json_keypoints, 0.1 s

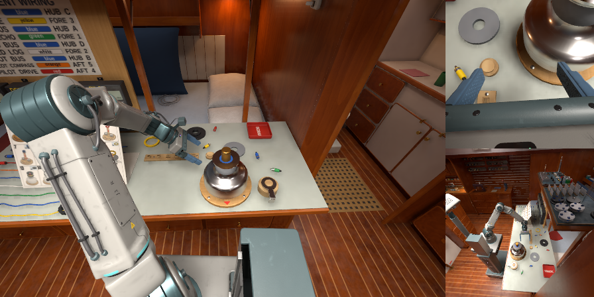R 40 -490 110, -69 -10 -71, -15 99 0, 104. Base. Head -89 43. Camera -75 67 653, 2 -73 -68, -100 -2 0
{"arm": {"points": [123.6, -477.8, 195.5, 49.2, -551.7, 110.3, 31.1, -429.1, 109.9]}, "base": [0.0, 0.0, 0.000], "head": [-1.550, 0.752]}

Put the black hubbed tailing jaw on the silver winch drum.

{"arm": {"points": [131.9, -530.9, 190.3, 64.6, -607.7, 101.9, 41.3, -486.0, 100.8]}, "base": [0.1, 0.0, 0.000]}
